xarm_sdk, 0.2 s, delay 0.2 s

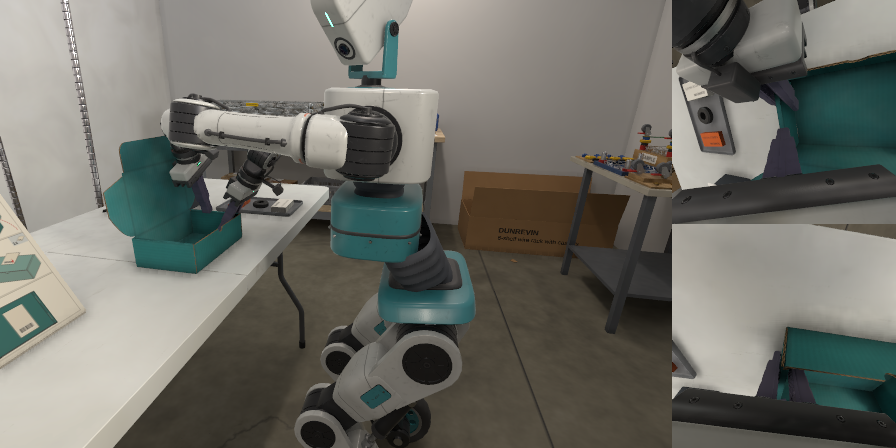R 501 -123 765, 51 0 -86, 0 100 0, 14. L 547 -118 826, 0 -37 -93, 1 93 -37, 0. Base. Camera -34 842 1157, 19 -92 -33, -98 -21 2
right.set_servo_cartesian([500.8, -122.9, 765.5, -179.8, 30.4, -180.0])
right.set_gripper_position(94)
left.set_servo_cartesian([547.2, -117.6, 826.2, -158.3, 0.0, 179.7])
left.set_gripper_position(0)
base.move(0.0, 0.0, 0.0)

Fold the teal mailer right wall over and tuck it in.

right.set_servo_cartesian([502.0, -123.1, 763.7, -179.8, 30.1, -180.0])
right.set_gripper_position(201)
left.set_servo_cartesian([548.3, -114.1, 805.6, -160.0, 0.2, 179.9])
